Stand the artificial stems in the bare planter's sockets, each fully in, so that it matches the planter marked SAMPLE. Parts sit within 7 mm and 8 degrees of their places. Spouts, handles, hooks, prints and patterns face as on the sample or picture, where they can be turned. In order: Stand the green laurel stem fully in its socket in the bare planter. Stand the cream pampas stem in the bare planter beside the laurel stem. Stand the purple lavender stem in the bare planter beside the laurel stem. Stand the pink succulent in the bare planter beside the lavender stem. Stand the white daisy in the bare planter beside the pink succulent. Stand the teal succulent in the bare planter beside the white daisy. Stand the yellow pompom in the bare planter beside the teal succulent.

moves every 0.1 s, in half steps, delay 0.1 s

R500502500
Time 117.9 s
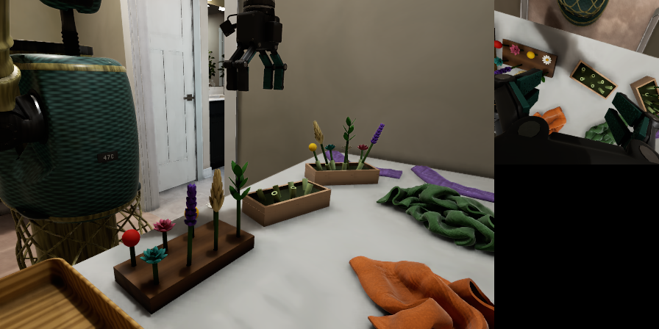C517 R509508411500600500563500577112e394421393

B500500506
B500500520
R503502504 B500500538
B500500551
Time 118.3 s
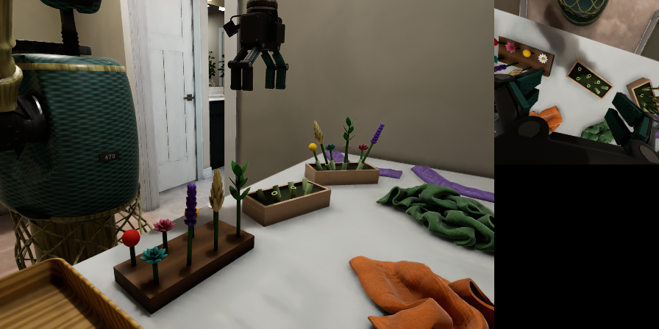C517 R511507415500600500561500579112e396421393

B500500554
B500500550
B500500538
B500500519
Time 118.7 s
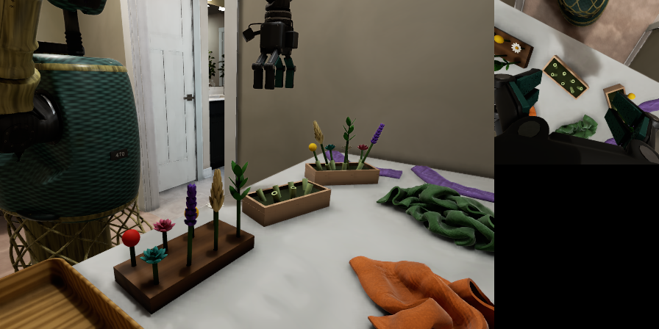C517 R522508442500600500547500588112e411421400

R498502498
R497502496
hold
R500502500
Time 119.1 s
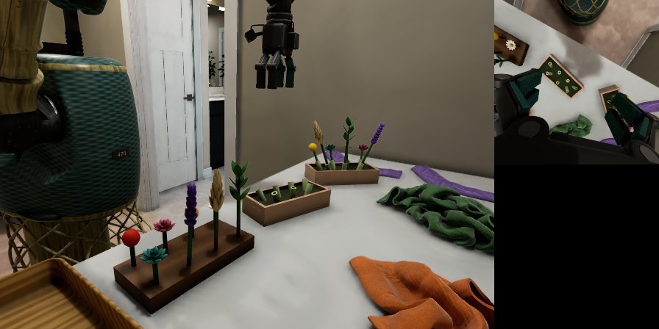C517 R523508444500600500545500589112e414421402

hold
hold
hold
hold
R496504491500496500460
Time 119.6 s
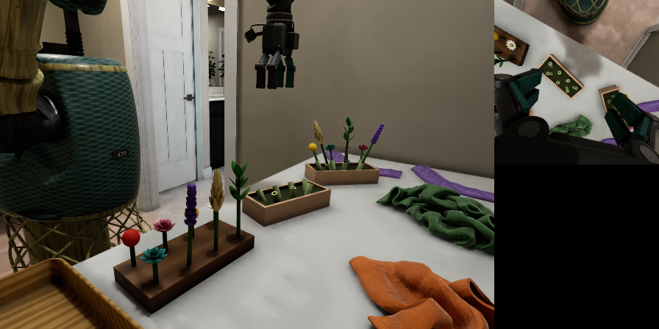C517 R522508444500600500545500589112e414421401

R492508477500492500460
R486510456500486500460
R478510437500478500465
R473508420500472500500e468510425
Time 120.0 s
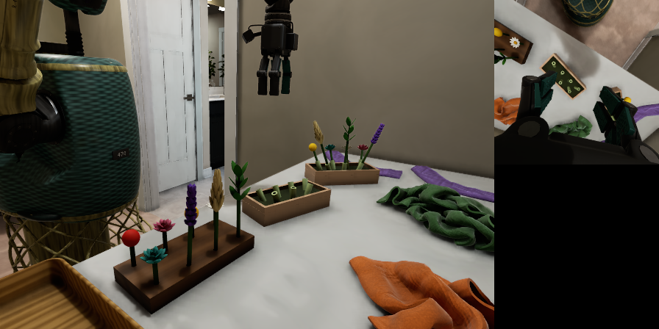C517 R521509439500600500540500592068e412422397

R469506410500468500500e464516417
R469508408500468500500e461518422
R469508410498468500500e459520424
R469508410498468500500
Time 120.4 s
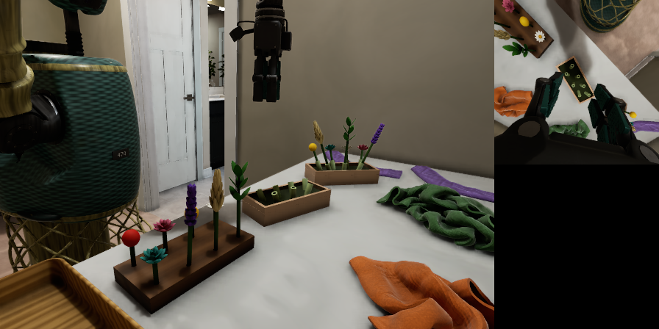C517 R515510420500600501517499599057e404425379

R469514410500470502500
R469518410500470502500
R471522412498470500500e461532432
R472530414498470500500e463536432
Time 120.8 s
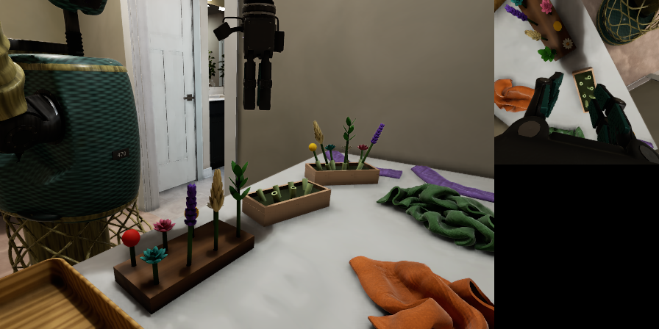C517 R508512399500600501493499600057e396431363

R472540418500472500500e466534439
R477548431500474500500e474532448
R483550450498480500500e484528460
R491540473498488500500e494518477
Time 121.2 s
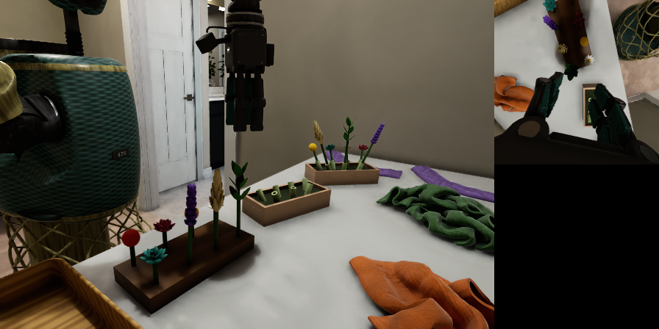C517 R502521381500600501471499596057e389439349

R496528491e499508492
R500516498e500502500
Re500498502
hold
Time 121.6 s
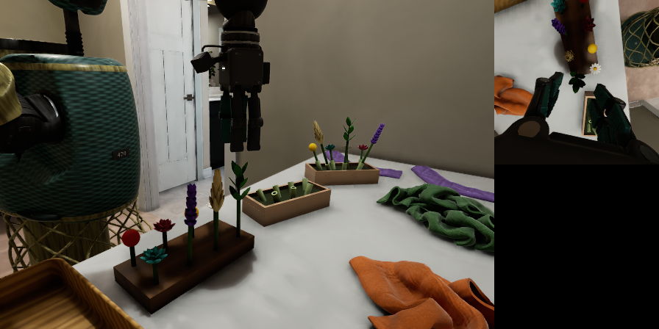C517 R501527377500600500466500594057e388442345

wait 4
R500502502
hold
hold
hold
R500512500
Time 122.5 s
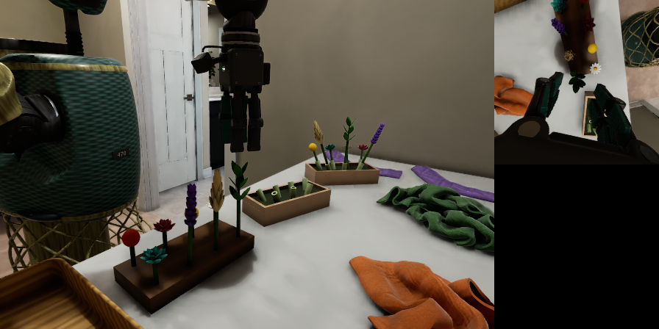C517 R501527377500600500466500594057e389442345

R500524500
R502540498
R501550496e511514492
R502556498e513516492
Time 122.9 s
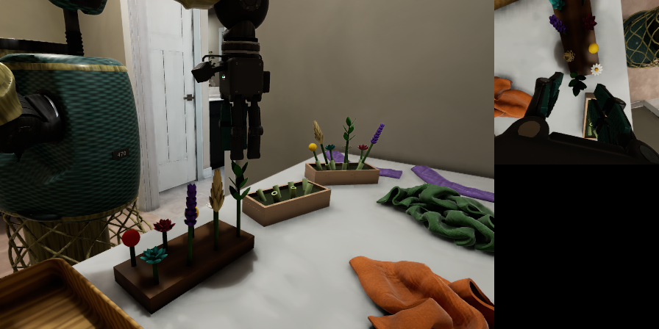C517 R501532377500600500466500594057e390443345

R500558500e515514493
R500558502e515512493
R500558500e515514493
R500552500e513512494
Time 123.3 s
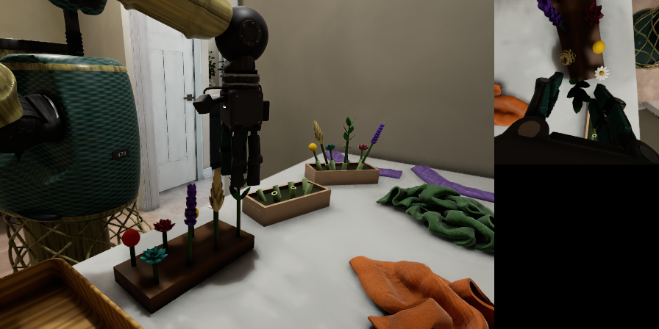C517 R501544377500600500466500594057e393447343

R498542500e511510496
R500530502e508506499
R500520502e504504499
R500510500
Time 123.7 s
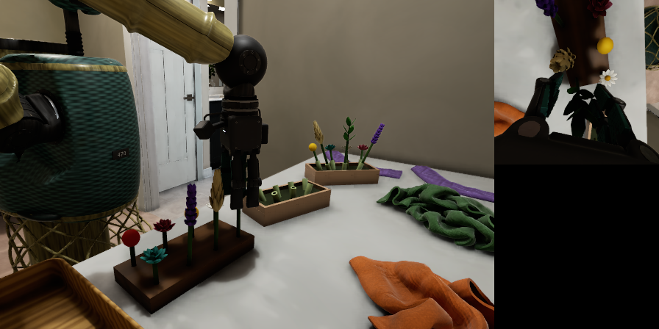C517 R501553377500600500466500594057e396449342

hold
hold
R500502502498500500474
hold
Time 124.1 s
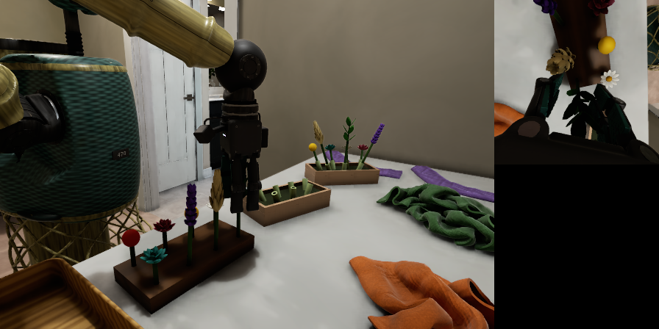C517 R501554376500600500466500594057e397450342

R500502500500500500500
hold
R500502500
hold
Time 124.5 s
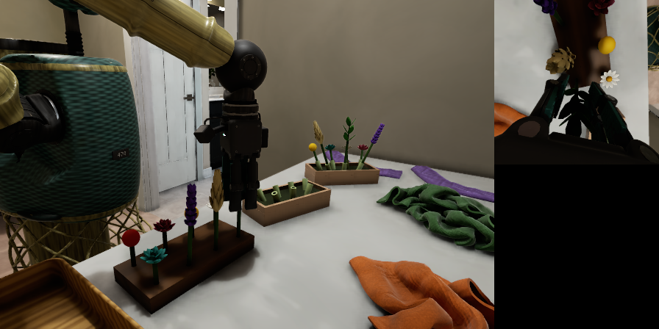C517 R501555376500600500466500594038e397449342

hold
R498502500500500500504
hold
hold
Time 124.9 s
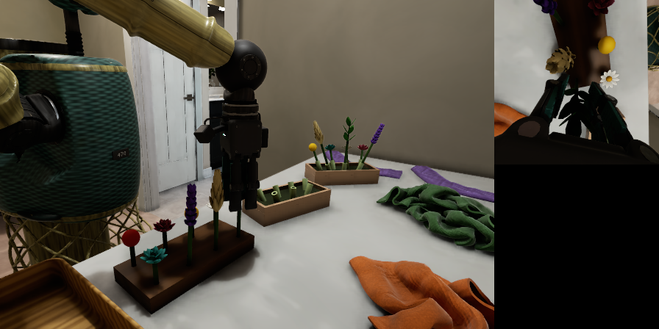C517 R501555376500600500466500594038e397449342

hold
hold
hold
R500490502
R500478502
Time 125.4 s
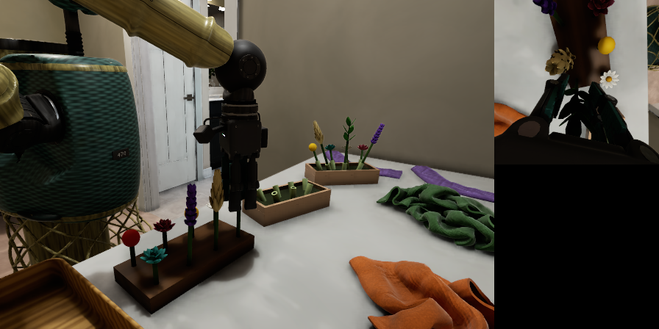C517 R501555376500600500466500594038e397449342

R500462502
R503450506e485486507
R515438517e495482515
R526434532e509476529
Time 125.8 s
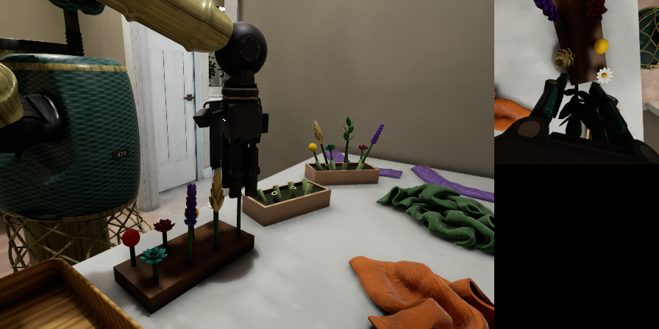C517 R501546377500600500466500594040e394447343

R540440552e528474540
R551448564e543478545
R554460569e550482550
R556468573500502500500e552484551
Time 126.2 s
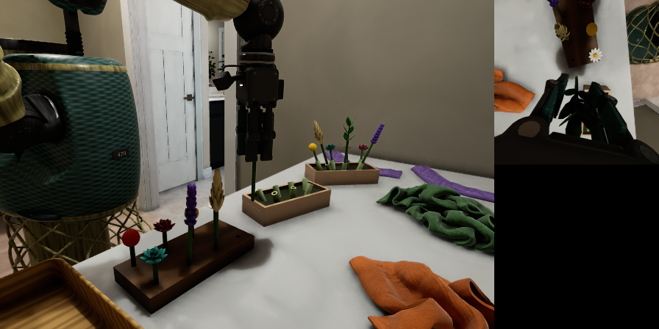C517 R510532387500600500466500594038e400442351

R557474575500506500500e555486557
R559480576500512498500e556486561
R559492578500518498500e556490563
R557504577500524498500
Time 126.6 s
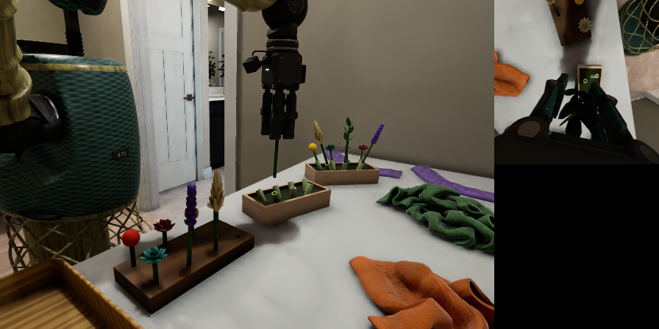C517 R522526404499600499471501596038e413439364

R551522566500526500500
R540532552502524500500
R526532530502516498500
R510526512500510498500
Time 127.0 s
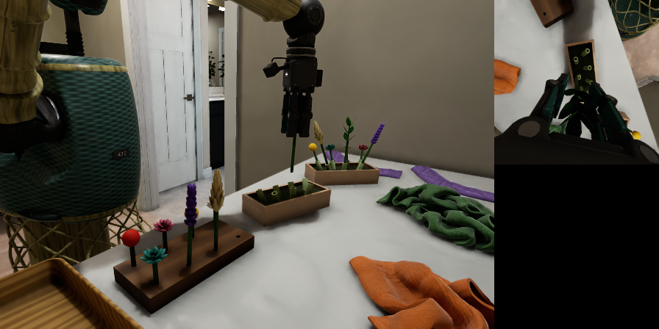C517 R532528418499600499487501599038e426439378

R503516504
hold
hold
hold
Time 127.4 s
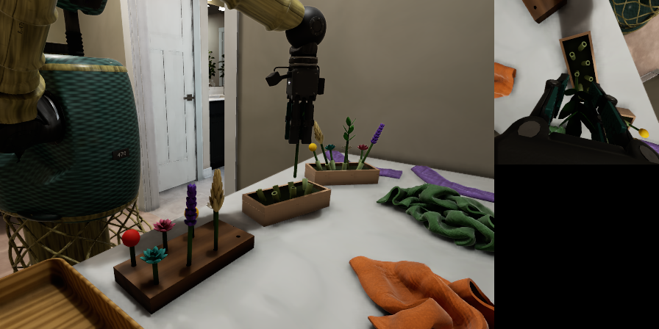C517 R535533421500600499494501600038e428439380

hold
R498510502
R497522505498500498500e502502500
R497528505496500499500
R499528504
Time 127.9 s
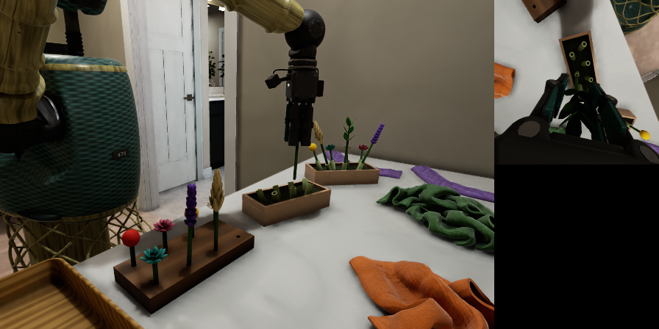C517 R534535421500600498493502600038e428440380

R498524502498500500500
R500522500
R500524500
R500530502
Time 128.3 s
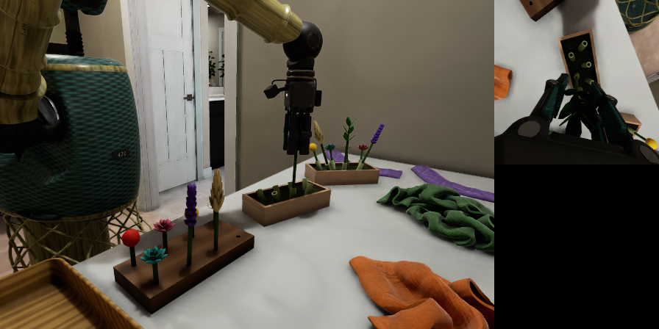C517 R534540421500600497494503600038e430441381

R500528502
R498520500
R498510500
hold
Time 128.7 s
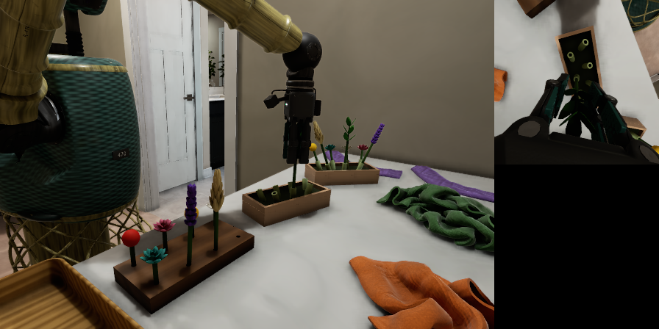C517 R534546421500600497493503600038e432442381

hold
R500502502500500500515
hold
hold
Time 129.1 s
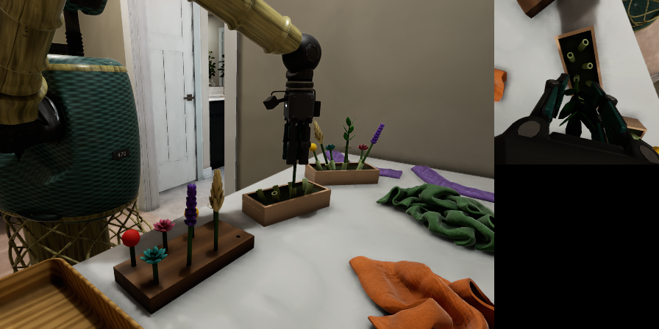C517 R534546421500600497493503600043e432442381

hold
R500496500
R500484500e493496495
R498466502e487490496
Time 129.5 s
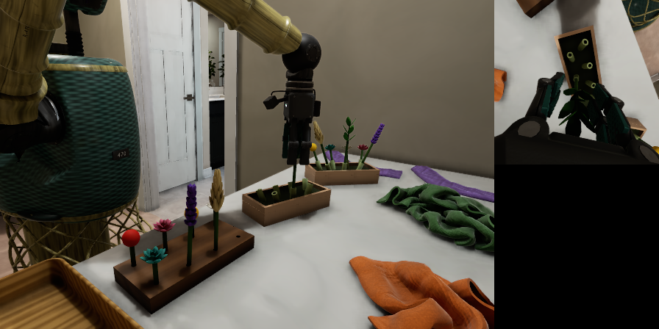C517 R534545421500600497493503600053e431442381

R498448502e482484501
R500436502e479480506
R500434502e479480508
R498436500e479480506
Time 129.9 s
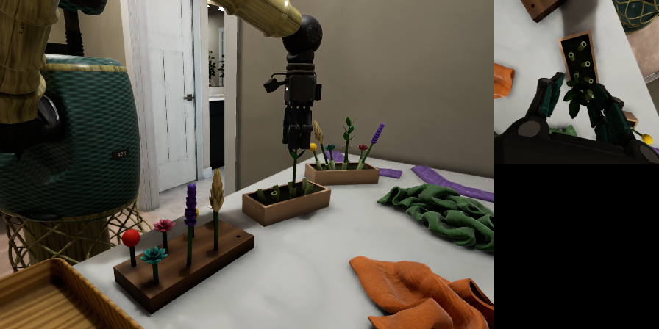C517 R534534422500600497494503600053e428439381

R495440497500498500500e478482502
R484444481500496500500e469484487
R466452458500494502500e453484468
R452460438500492502488e439486454
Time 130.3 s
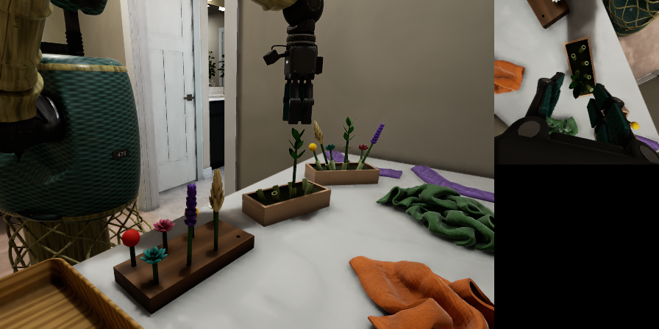C517 R533522421501600497492503600053e423435380

R444472427502490500500e431490446
R439484424502490500500e430496442
R439490424500490502500e432500441
R439498422500490502500e434506443
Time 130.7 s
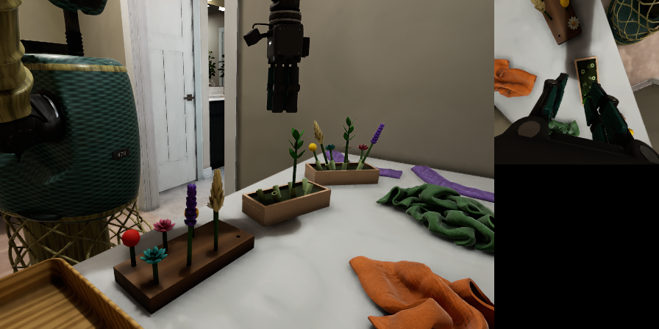C517 R521513405501600498485502599041e408433368

R441506422500490502500e432510443
R441514422500490502500e434514443
R441520424500490502500e435518445
R441526425500490502500e435522447
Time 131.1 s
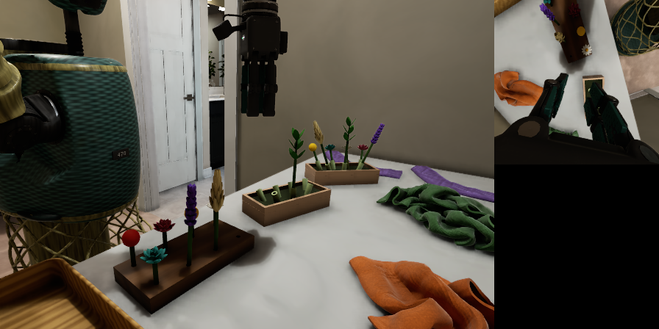C517 R509513389501600499478502598041e393436354

R444534427500490502500e439526448
R451542434500490500500e448528453
R460552447500492500500e458528459
R471548465500494502500
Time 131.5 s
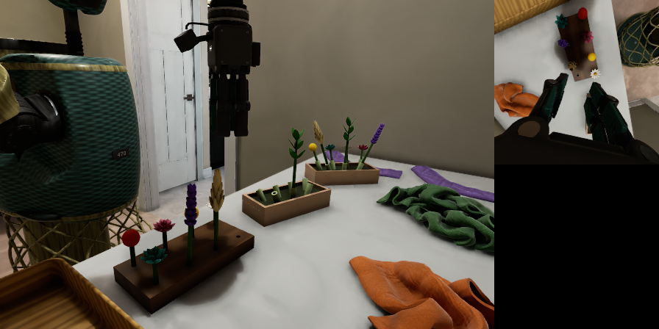C517 R497520372500600499470501596041e380442342

R487538484
R497522494
R498510500
hold
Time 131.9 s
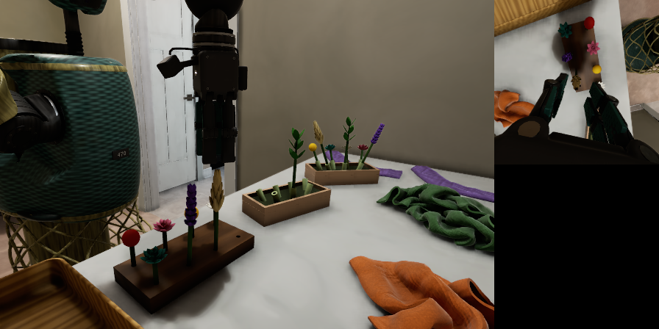C517 R492529365500600500467500594041e377446338

R500500502
hold
hold
R502516500
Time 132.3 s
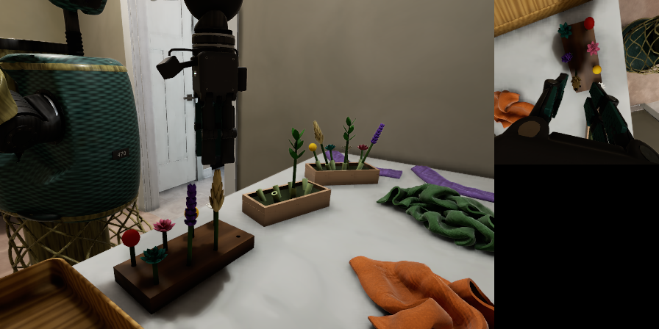C517 R491529365500600500467500594041e377446338

R502532498
R502550498
R500560500e510518486
R500562500500498498500
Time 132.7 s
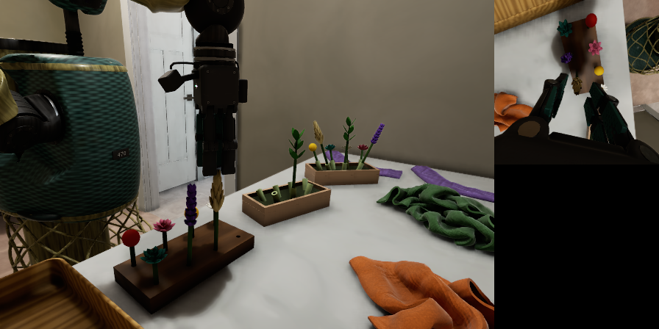C517 R492535365500600500467500594041e379447337

R500556498
R500540500
R500526502
R500512502
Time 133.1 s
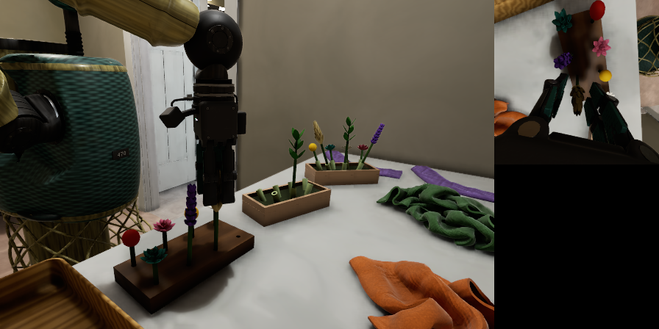C517 R492547364500600500466501594041e382450335

hold
hold
R500502502500500500479
hold
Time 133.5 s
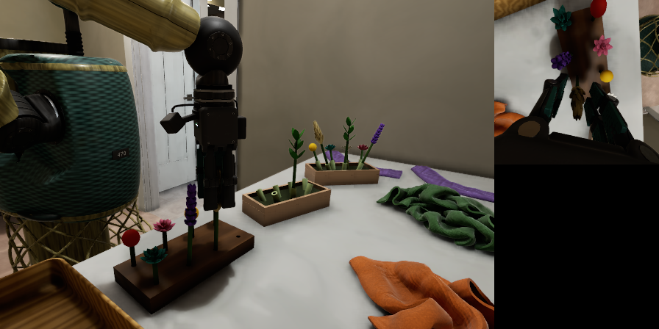C517 R492548365500600500466501594041e382451335

hold
hold
hold
hold
R500488500
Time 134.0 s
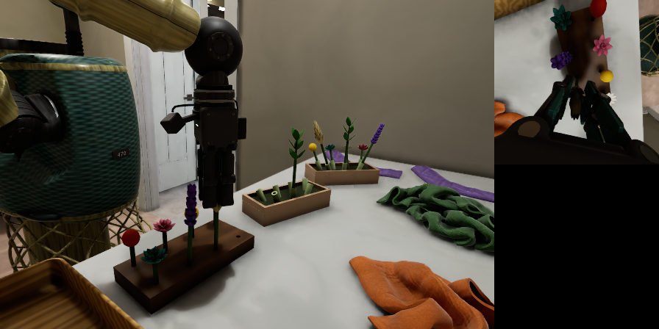C517 R492548365500600500466501594023e382451335

R500472500
R501456504502502500500e482490503
R504444511502504498500e481488506
R512434532504508491500
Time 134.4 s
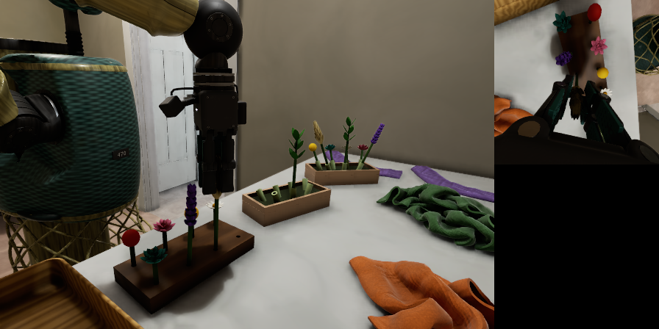C517 R492542365501600500467500594023e380449335

R521430557510512488500
R529438578511514484500
R535452587515516481500e500480520
R540470594517518481500e509486515
